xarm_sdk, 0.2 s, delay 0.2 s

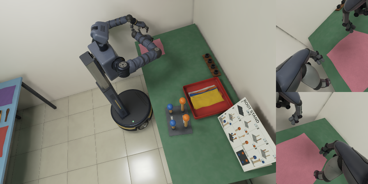R 498 91 148, 4 -1 -100, 99 -12 4, 52, tips 15 13 125, 24 80 126, 6 80 126, -10 40 66, -21 39 60. L 560 259 149, 4 -1 -100, -84 55 -4, 52, tips 15 -13 125, 23 -80 125, 6 -80 126, -10 -40 66, -21 -39 60. Base. Camera -145 -1153 1489, 14 52 -84, 80 -56 -21
right.set_servo_cartesian([498.2, 91.2, 148.4, 177.8, 0.4, 83.2])
right.set_gripper_position(458)
right.move_thumb(14.6, 13.2, 124.5)
right.move_index(24.2, 79.8, 125.8)
right.move_middle(6.5, 80.0, 125.7)
right.move_ring(-9.9, 40.3, 65.7)
right.move_little(-21.4, 39.0, 59.7)
left.set_servo_cartesian([560.3, 259.5, 148.6, -177.9, 0.9, -123.1])
left.set_gripper_position(462)
left.move_thumb(15.2, -13.0, 124.6)
left.move_index(23.4, -80.4, 125.4)
left.move_middle(5.9, -79.9, 125.7)
left.move_ring(-9.5, -39.8, 65.7)
left.move_little(-21.0, -38.8, 59.7)
base.move(0.0, 0.0, 0.0)

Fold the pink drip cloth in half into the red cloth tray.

right.set_servo_cartesian([500.1, 75.8, 125.4, 178.4, 0.4, 81.6])
right.set_gripper_position(467)
right.move_thumb(14.7, 13.3, 124.5)
right.move_index(24.1, 80.3, 125.8)
right.move_middle(6.5, 80.6, 125.6)
right.move_ring(-10.0, 40.4, 65.0)
right.move_little(-21.2, 39.1, 59.8)
left.set_servo_cartesian([565.7, 243.1, 125.3, -178.3, 0.7, -124.1])
left.set_gripper_position(464)
left.move_thumb(15.3, -12.8, 124.6)
left.move_index(23.4, -80.6, 125.4)
left.move_middle(5.9, -80.4, 125.7)
left.move_ring(-9.9, -40.1, 65.3)
left.move_little(-21.3, -39.3, 59.4)
